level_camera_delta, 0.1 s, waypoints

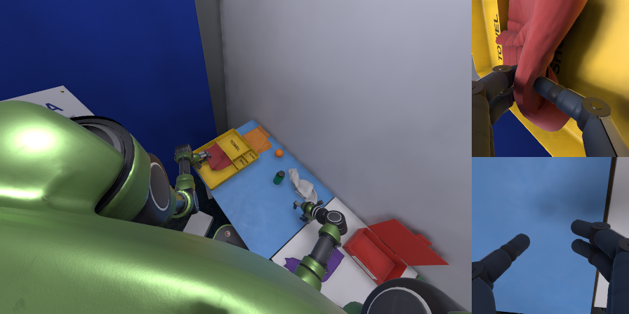R 352 910 165, -8 99 11, 59 14 -79, 44, tips 0 -31 145, 12 30 146, -12 30 146. L -201 943 521, 57 71 42, -57 71 -42, 3, tips 0 -8 140, 12 -28 146, -12 -29 146. Base. Camera 1002, 0 87 50, 100 0 0

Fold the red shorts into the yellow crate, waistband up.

R501501499500500500500t500500500i500501500m500500500 L497501498500500500497t500489493i500517495m500515496 B500500500
